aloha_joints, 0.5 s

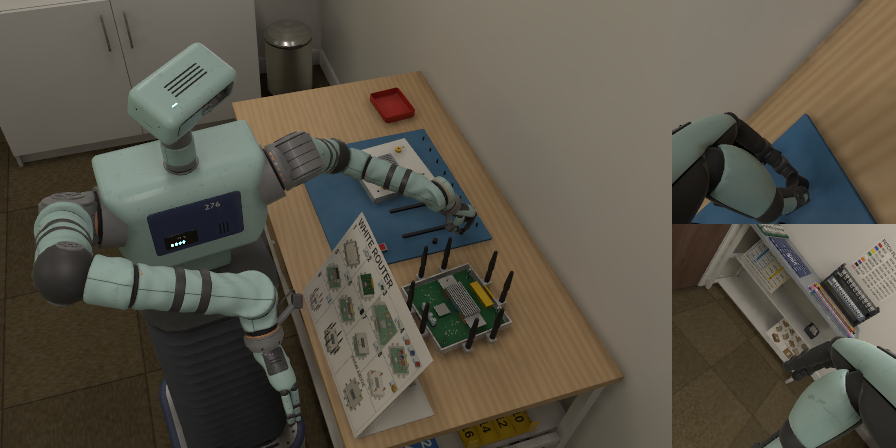R joints 123 32 -101 99 -120 77 -105, 476 41 349, 0 0 -100, 100 0 0, 81, tips 13 -10 103, 18 89 104, 3 90 105. L joints -38 33 43 93 39 -71 76, 38 721 36, -2 3 -100, 2 -100 -3, 2, tips 13 -28 104, 13 -48 105, 5 -38 53. Torso joints 323. Base. Camera 1002 -116 1405, -61 28 -74, 40 92 2
[-0.665, 0.568, 0.757, 1.624, 0.677, -1.241, 1.333, 0.03, 0.013, -0.028, 0.104, 0.013, -0.048, 0.105, 0.005, -0.038, 0.053, 2.155, 0.564, -1.767, 1.726, -2.098, 1.338, -1.835, 1.00, 0.013, -0.010, 0.103, 0.018, 0.089, 0.104, 0.003, 0.090, 0.105, 0.323, 0.000, 0.000, 0.000]

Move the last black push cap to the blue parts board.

[-0.642, 0.558, 0.735, 1.577, 0.633, -1.190, 1.318, 0.00, 0.015, -0.041, 0.099, 0.015, -0.036, 0.100, 0.005, -0.038, 0.053, 2.156, 0.563, -1.767, 1.724, -2.097, 1.339, -1.836, 1.00, 0.013, -0.010, 0.103, 0.018, 0.089, 0.104, 0.003, 0.090, 0.105, 0.323, 0.000, 0.000, 0.000]
